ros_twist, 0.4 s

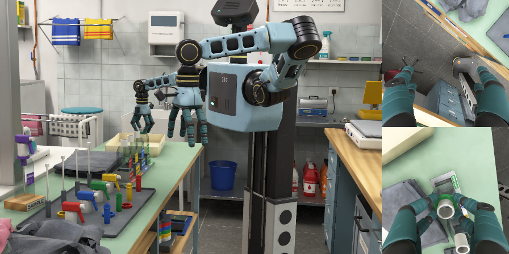R 134 -748 180, -2 0 -100, -57 82 1, 25, tips 19 -20 131, 19 21 131, -19 21 131, -19 -21 131. L 429 367 362, 0 0 -100, 0 -100 0, 112, tips 19 66 131, 19 -66 131, -19 -66 131, -19 66 131. Base. Camera 979 1504 599, -44 -88 -16, -90 44 2

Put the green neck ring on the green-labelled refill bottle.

right_twist: {linear: {x: 0.008, y: 0.016, z: 0.060}, angular: {x: 0.00, y: 0.00, z: 0.00}}
right_gripper: {position: 0.036}
right_thumb: {thumb_x: 0.000, thumb_y: -0.026, thumb_z: 0.002}
right_index: {index_x: 0.000, index_y: 0.028, index_z: 0.003}
right_middle: {middle_x: 0.000, middle_y: 0.031, middle_z: 0.003}
right_ring: {ring_x: 0.000, ring_y: -0.031, ring_z: 0.003}
left_twist: {linear: {x: 0.000, y: 0.000, z: 0.000}, angular: {x: 0.00, y: 0.00, z: 0.00}}
left_gripper: {position: 0.112}
left_thumb: {thumb_x: 0.000, thumb_y: 0.000, thumb_z: 0.000}
left_index: {index_x: 0.000, index_y: 0.000, index_z: 0.000}
left_middle: {middle_x: 0.000, middle_y: 0.000, middle_z: 0.000}
left_ring: {ring_x: 0.000, ring_y: 0.000, ring_z: 0.000}
cmd_vel: {linear: {x: 0.000, y: 0.000}, angular: {z: 0.000}}
